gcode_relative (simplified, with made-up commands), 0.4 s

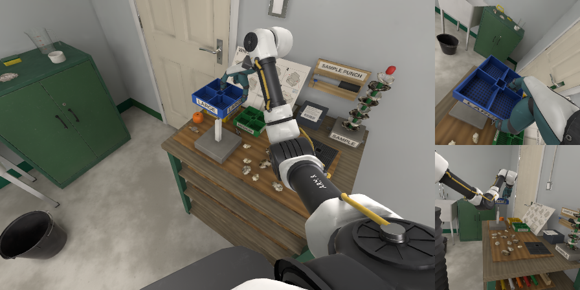R 588 -335 280, -3 5 -100, 90 44 -1, 67, tips 15 7 124, 24 89 125, 6 89 125, -10 43 56, -22 42 51. Base. Head -24 49. Camera 65 -36 694, 60 -26 -76, -41 -91 0

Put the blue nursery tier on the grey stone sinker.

G91 G1 X-0.4 Y4.4 Z-0.4 A0.0 B0.0 C0.7 S52.7
